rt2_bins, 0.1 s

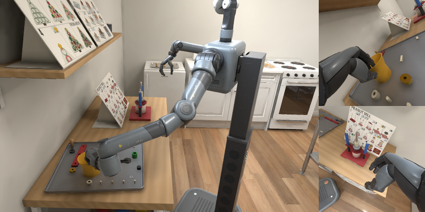R 514 -255 273, -32 13 -94, 83 51 -21, 40, tips 17 18 124, 26 75 125, 6 75 124, -15 75 121. L 388 670 84, 46 -17 -87, -81 32 -49, 13, tips 17 -32 124, 25 -61 125, 6 -61 125, -13 -40 67. Base. Camera -257 1271 739, 44 -81 -40, -87 -49 3

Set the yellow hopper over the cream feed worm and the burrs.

0 128 128 128 128 128 128 149 128 128 128 128 128 128 128 128 128 128 128 128 128 128 128 128 128 128 241 128 126 128 127 130 128 128 129 128 128 128 128 128 128 128
